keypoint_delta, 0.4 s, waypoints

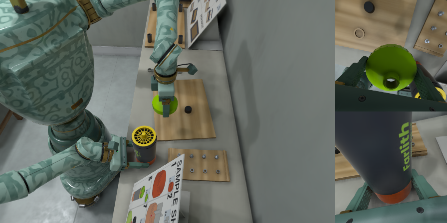R -67 761 391, 92 37 13, 14 1 -99, 69. L 5 605 511, 0 100 0, 6 0 -100, 87. Base. Camera 781, 2 79 62, 100 -2 0

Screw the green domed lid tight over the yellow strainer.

R500501500501501490498502509 L455475417517500510486501486
